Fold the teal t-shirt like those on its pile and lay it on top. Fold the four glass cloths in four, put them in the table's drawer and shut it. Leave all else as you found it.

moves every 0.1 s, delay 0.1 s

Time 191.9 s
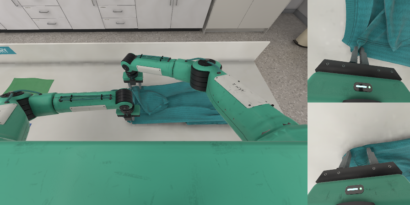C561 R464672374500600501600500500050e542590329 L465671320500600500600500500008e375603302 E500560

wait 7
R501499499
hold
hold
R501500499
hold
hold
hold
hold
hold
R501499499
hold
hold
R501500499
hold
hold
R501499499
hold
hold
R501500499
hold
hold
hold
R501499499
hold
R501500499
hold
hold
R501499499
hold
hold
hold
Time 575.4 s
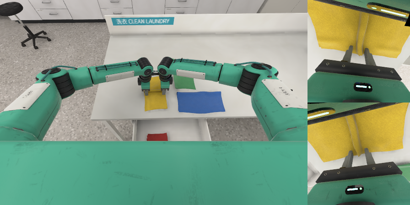C560 R510674370500600500498500600037e588591325 L484673369501600500502500400038e405596324 E500560

hold
R501503499 L499503499
hold
R501502499500500500494 L499502499500500500495
hold
R500503499 L500503499
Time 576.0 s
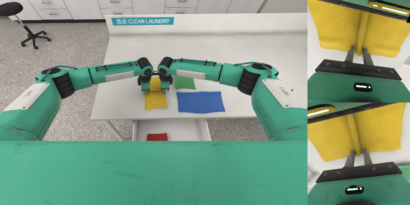C560 R510674370500600500498500600027e588591325 L484673369501600500502500400027e405596324 E500560

hold
R501503499500500500494 L499503499500500500494
hold
hold
L499502499
R500503499500500499494 L499502499500500501493
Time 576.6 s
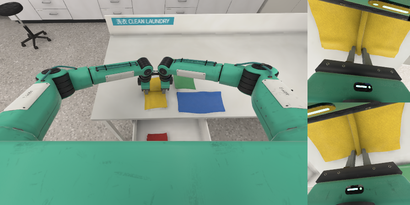C560 R510674370499600500498500600022e588592325 L484673369501600500502500400022e405596324 E500560

L500503499
hold
hold
R501503498500501500494 L500502499500500499494
hold
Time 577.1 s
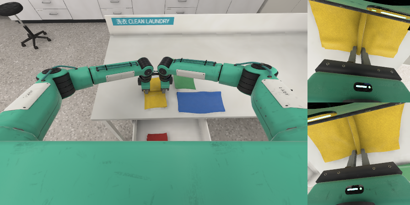C560 R510674370500600500498500600017e588592325 L484673369500600500502500400016e405596324 E500560

R501502499500500500500 L499503499
hold
R501503499500500500496 L499503499500500500495
hold
hold
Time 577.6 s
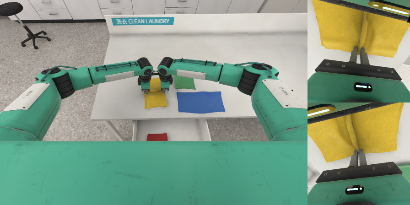C560 R510674369500600500498500600006e588592325 L484673369501600500502500400011e405596324 E500560

hold
L500503499500500501495
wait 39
R501504499
hold
R501503499
hold
hold
hold
hold
hold
L499502499
hold
L499503499
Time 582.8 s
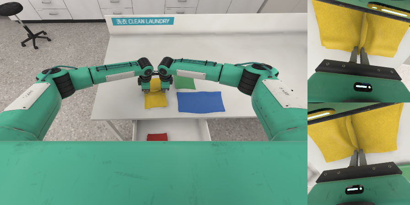C560 R510674370499600500498500600006e588592325 L484673369500600500502500400010e405596324 E500560

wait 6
L500500499500500500510
L499500499500500500504
L499499499
L499497500500500500507
L500497503
L500498505
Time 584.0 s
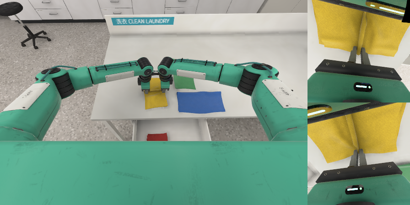C561 R510673369499600500498500600006e588592325 L484672368500600500502500400017e405596324 E500560

L500500503
L500501500
L500501499
hold
hold
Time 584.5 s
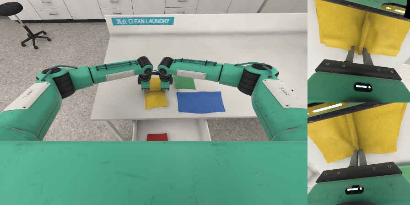C561 R510674369499600500498500600006e588592325 L484673370500600500502500400026e406596324 E500560

L500500499
L500501499
L500502499
L500503499
L500503499
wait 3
L500503499499500500494
hold
L500503499500500500500
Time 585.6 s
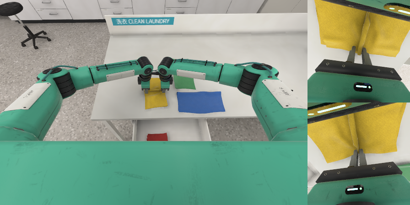C560 R510674370499600500498500600006e588592325 L484673370500600500502500400021e406596324 E500560

hold
L500503499500500500494
hold
hold
hold
L500503499500500500494
